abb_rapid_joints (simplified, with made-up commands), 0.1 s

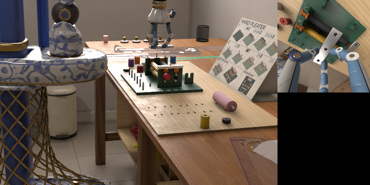R joints -5 14 -11 117 4 49 65, 441 -29 979, 0 1 -100, 29 -96 -1, 31, tips 0 -21 149, 20 13 147, -21 14 147. Torso joints 536. Base. Camera 325 -1908 1338, 2 96 -29, 100 -2 2
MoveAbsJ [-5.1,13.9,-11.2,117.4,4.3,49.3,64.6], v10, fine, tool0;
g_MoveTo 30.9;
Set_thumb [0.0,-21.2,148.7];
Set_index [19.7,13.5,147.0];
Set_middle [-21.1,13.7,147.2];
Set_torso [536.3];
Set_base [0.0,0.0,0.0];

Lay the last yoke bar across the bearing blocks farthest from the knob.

MoveAbsJ [-10.9,13.2,-8.9,119.7,4.3,47.2,74.0], v300, fine, tool0;
g_MoveTo 16.1;
Set_thumb [0.0,-8.3,143.5];
Set_index [16.0,4.7,144.2];
Set_middle [-17.1,4.3,144.4];
